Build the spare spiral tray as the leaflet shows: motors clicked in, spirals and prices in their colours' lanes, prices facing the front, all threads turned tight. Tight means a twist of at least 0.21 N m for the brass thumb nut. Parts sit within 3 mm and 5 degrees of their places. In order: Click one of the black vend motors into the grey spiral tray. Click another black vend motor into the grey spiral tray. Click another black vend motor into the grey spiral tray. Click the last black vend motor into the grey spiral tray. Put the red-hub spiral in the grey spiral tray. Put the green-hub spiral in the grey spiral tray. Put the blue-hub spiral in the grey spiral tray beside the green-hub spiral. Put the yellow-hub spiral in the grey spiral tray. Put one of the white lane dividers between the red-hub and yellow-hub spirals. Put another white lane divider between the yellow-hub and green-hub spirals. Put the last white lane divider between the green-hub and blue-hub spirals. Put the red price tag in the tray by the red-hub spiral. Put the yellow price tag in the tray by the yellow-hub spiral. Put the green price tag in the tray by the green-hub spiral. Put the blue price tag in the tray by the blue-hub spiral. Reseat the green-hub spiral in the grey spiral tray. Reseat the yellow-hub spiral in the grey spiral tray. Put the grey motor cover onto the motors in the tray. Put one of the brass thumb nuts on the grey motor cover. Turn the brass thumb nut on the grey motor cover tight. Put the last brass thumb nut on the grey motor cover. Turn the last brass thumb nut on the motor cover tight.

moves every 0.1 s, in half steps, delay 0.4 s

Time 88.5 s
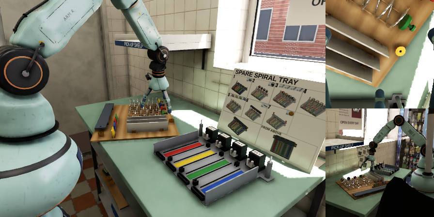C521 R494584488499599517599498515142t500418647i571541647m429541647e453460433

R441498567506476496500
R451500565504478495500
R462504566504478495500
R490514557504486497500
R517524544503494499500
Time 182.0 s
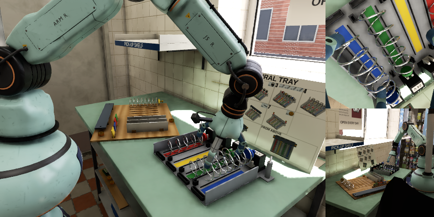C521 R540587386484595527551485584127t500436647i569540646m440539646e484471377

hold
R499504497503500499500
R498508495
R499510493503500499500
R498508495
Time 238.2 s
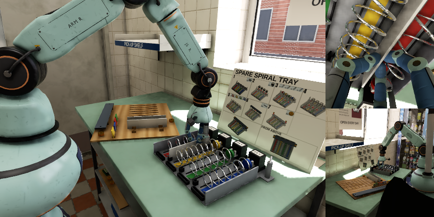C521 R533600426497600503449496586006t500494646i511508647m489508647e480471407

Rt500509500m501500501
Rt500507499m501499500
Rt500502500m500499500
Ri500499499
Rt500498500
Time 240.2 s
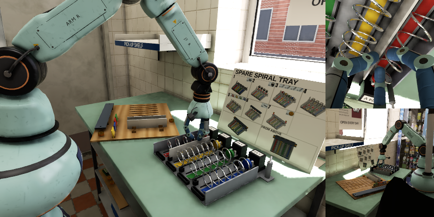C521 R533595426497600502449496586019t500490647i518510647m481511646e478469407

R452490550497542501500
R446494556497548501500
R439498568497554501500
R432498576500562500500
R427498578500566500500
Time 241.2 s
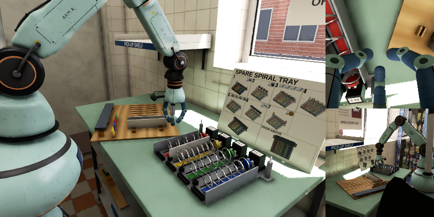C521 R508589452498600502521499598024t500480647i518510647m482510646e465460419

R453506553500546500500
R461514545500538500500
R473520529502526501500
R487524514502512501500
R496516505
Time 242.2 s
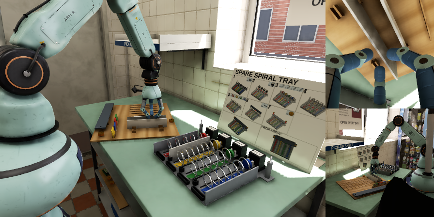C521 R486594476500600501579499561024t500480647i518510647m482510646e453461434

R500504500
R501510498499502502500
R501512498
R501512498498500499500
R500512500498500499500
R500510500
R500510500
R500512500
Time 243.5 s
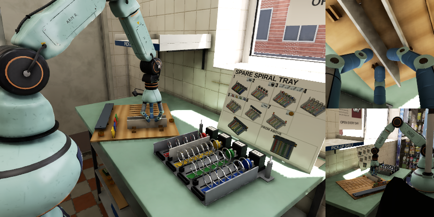C521 R486598475500600500580501560024t500480647i518510647m482510646e455464437

Ri494496500m506497501
Ri493496499m505497500
Ri492495498
Ri492496497
Rt500501500i491495497
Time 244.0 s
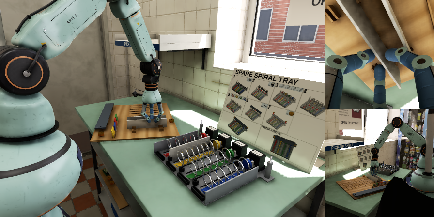C521 R486599475500600500580500560016t500485647i515508647m485509647e455465437

Ri490495495m502499499
Rt500502499i491495496m503499499
Rt500503498m505498498
Rt500504498m506498498
Rt500504498m506498498
R500498500
R500484500
R501468498
R507452490500498500500
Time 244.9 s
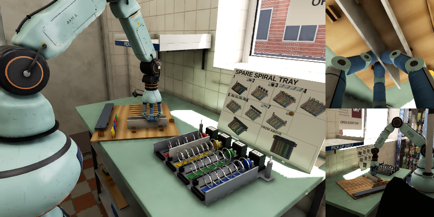C521 R486599476500600500580500560006t500488647i509505647m490505647e455464437

R517442479500496500500
R533444458500492500500
R550456437500490500500
R560468425500486500500
R563478419499486502500
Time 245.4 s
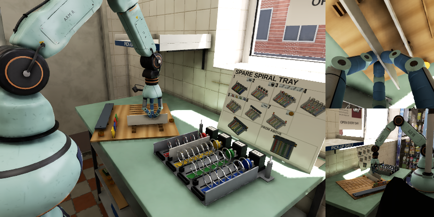C521 R487591474500600500579500561005t500488646i509505647m490504647e453461434

R567482417498486499500
R570482414498484499500
R568484413498484499500
R570486414498486499500
R567490415498486499500
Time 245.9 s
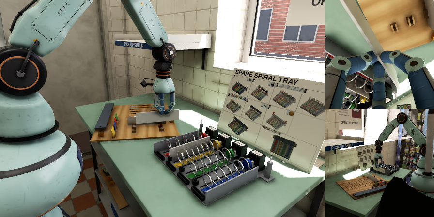C521 R502581456499600500572500569005t500488646i509505647m490504647e456454421

R570494414500484500500
R569500411500484500500
R568508413498484499500
R565524420498486499500
R558538430499488497500
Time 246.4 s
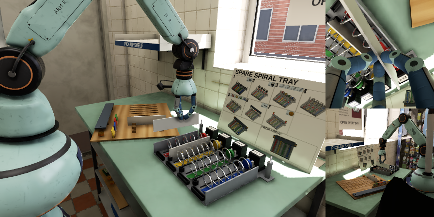C521 R519578435499600500562500578005t500488646i509505647m490504647e463453409

R540548448499492497500
R524552467498494499500
R513546486
R504534495
R501518498
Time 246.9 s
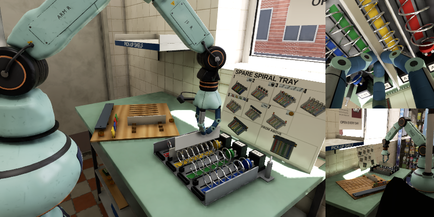C521 R538584412499600500550500586005t500488646i509505647m490504647e474461400

hold
hold
hold
hold
hold
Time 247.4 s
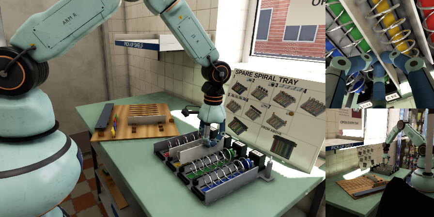C521 R540593409499600500549501587005t500488646i509505647m490504647e480468398

hold
R502502501500498500500
R501508503498496499500
R501510503497496501500
R501510503
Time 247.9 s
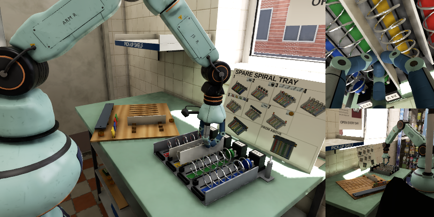C521 R540593409499600500549501587005t500488646i509505647m490504647e480468398

R502512501
R500512500
R500510500
R500512500497498501500
R500512500
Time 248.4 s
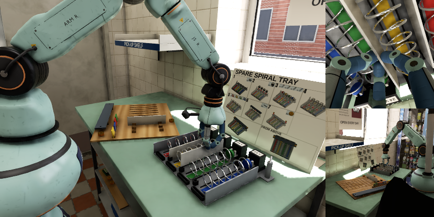C521 R540595409499600498547502588005t500488646i509505647m490504647e481469399

R500512500500500500500
R500510500
R500510500
hold
hold
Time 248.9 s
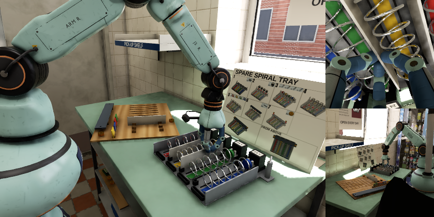C521 R541598409499600497546503589005t500488646i509505647m490504647e483472400

Rt500498500i495497497m498501500
Rt500492499i503502500m497502500
Rt500493498i504503500m496503500
Rt500492498i506503500
Rt500495500i503502500m499502500
Rt500499501i500499500m501500500
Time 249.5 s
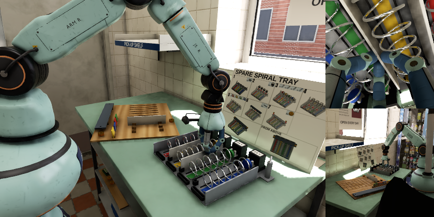C521 R541600409499600498546503589005t500488646i509505647m490504647e483473400

Ri498498500m502499500
Rt500502501i497498500m502498500
Rt500502501
Rm501499500
Rm500501500
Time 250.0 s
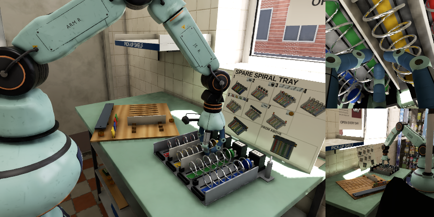C521 R541600409499600498546503589018t500479645i513507647m487507646e483473400

Rm500501500
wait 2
R500492500
R500482500
R500478500
R500480500
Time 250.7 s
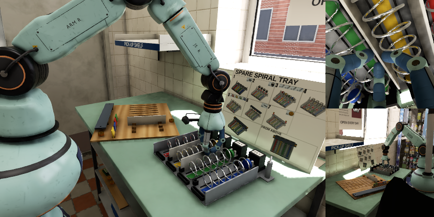C521 R541600409499600498546503589013t500481647i511506647m488505647e483473400

Ri501501500
Rm500501500
R500500500
hold
R500498500t500499500i506504500m494504500
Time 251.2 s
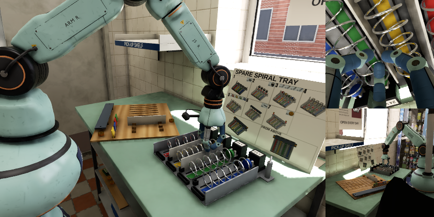C521 R541596409499600498546503589013t500481647i510506647m488506647e482470399

R497488505
R491476514500502500500m495503500
R476474531501506498500
R466482548501508498500
R458490560502510496500
R453496566502510496500
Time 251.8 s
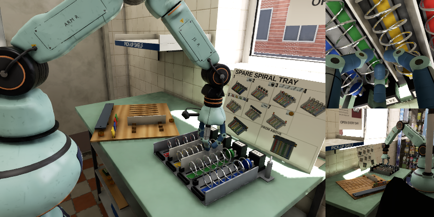C521 R540594410499600498546503589020t500481647i515509647m485509646e481469399

R446496576502512496500
R440498584502514496500
R435498589502514496500
R434498591502514496500
R436498591504514497500
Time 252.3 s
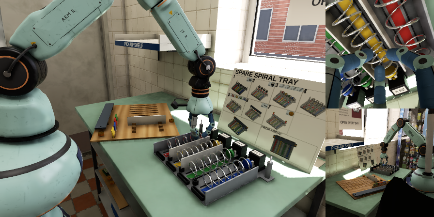C521 R531590422502600499553500585023t500480647i517510647m483510647e474463406

R435498589504514497500
R434498591504516497500
R434498591504516495500
R435498589504514497500
R439498586504514497500
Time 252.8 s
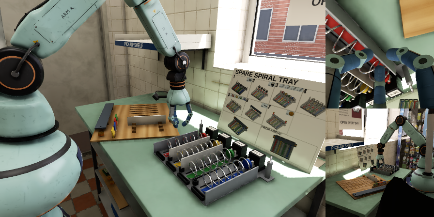C521 R514589446506600499563497577023t500480647i517510647m483510647e464459418

R444500580504514497500
R449500569504512497500
R457506562504510497500
R465514550501506498500
R480522533500504500500
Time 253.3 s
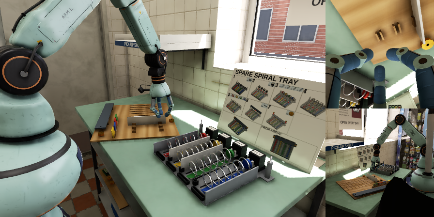C521 R496589470509600501573493568023t500480647i517510647m483510647e454458430

R491524518
R497516505503502499500
hold
hold
hold
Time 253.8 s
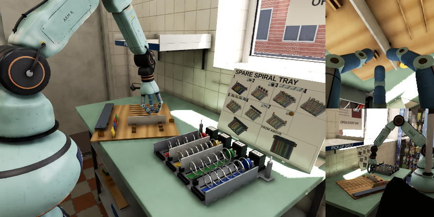C521 R486591485512599501578490561023t500480647i517510647m483510647e449461439

R502504501
R503508499
R503512499
R503512499499500502500
R503512499
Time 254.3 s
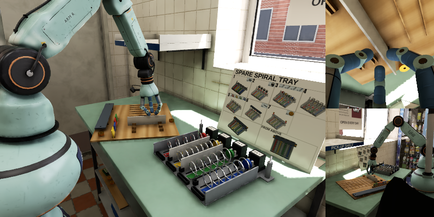C521 R485593486512599502579489561023t500480647i517510647m483510647e449462440

R502510501
R502510501
R502512501
R502510501
hold
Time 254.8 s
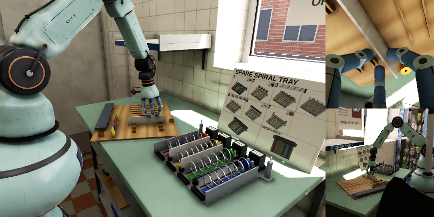C521 R486596485511599501579490561023t500480647i517510647m483510647e451464441

hold
hold
Rt500508500i493496499m506497500
hold
Ri493496499m506496500
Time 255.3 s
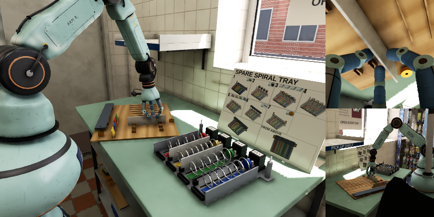C521 R486599486511599501579490561023t500480647i517510647m483510647e451466442

Ri492495498
Ri492495498
Ri492495498
Rt500501500i492495497m503500500
Rt500502499i490494495m504500499
Rt500503499i488493493m506500499
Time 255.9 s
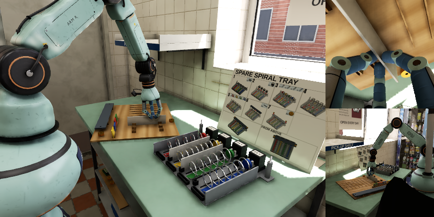C521 R486599486511599501579490561008t500488647i510506646m489506647e451466442

Rt500504498m506500497
Rt500505498m507501497
hold
R498498499
R498486499
R501472498
R506456492500498500500
R512444484
R526444464500496500500
R539454441500492500500
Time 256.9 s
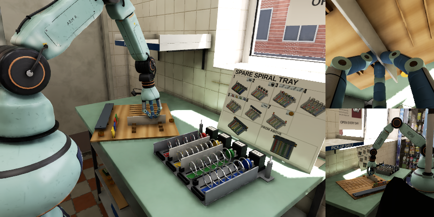C521 R486597486511599501579490561006t500488647i508505647m489506647e451465441

R551466427500490500500
R556478420498490499500
R558484415498490499500
R558488415500490500500
R559488413500490500500
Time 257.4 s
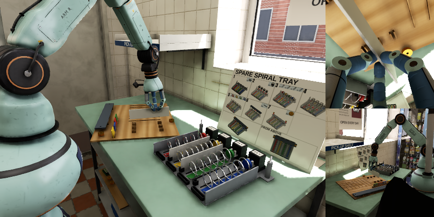C521 R492585478512599502577490563006t500488647i508505647m489506647e450456432

R559488413498488499500
R558488415498488499500
R559488413498490499500
R560488411498490499500
R560488411498488499500
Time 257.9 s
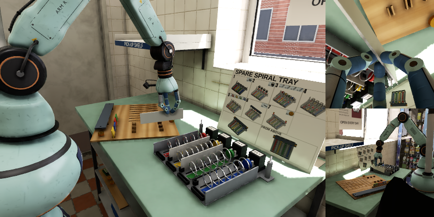C521 R508580455511599504570489570006t500488647i508505647m489506647e455452418

R561490414498488499500
R558492415500490500500
R559496413500490500500
R560502411498488499500
R559510413498488499500
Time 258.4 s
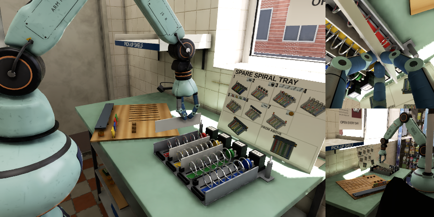C521 R522577435511599504563490577006t500488647i508505647m489506647e462451406

R558518417499490497500
R551534425499492497500
R544546437498492499500
R531552455500494500500
R519550474
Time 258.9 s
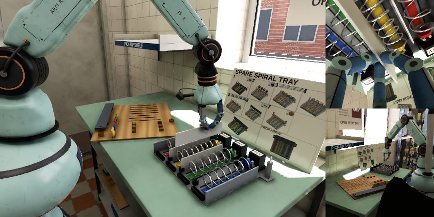C521 R539576411510599506554490583006t500488647i508505647m489506647e470456395

R508542488
R502530496
R500516500
R500504500
R500500500
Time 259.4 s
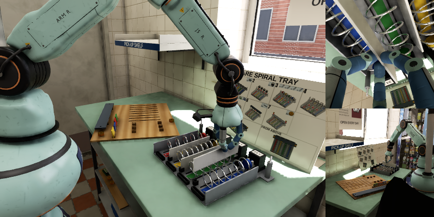C521 R551589394510599507548489587006t500488647i508505647m489506647e481467388

hold
R500500500498498499500
R502504501496498500500
R505508503493498501500
R505510503495498502500
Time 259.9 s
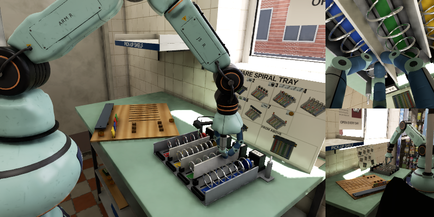C521 R551593394510599507548489587006t500488647i508505647m489506647e483469388

R502510501496500503500
R500512500
R500512500
R500510500
R500510500
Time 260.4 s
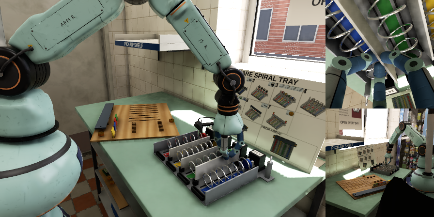C521 R552594394510600503547493588006t500488647i508505647m489506647e484471389

R500512500
R500512500
R500510500
R500506500
hold
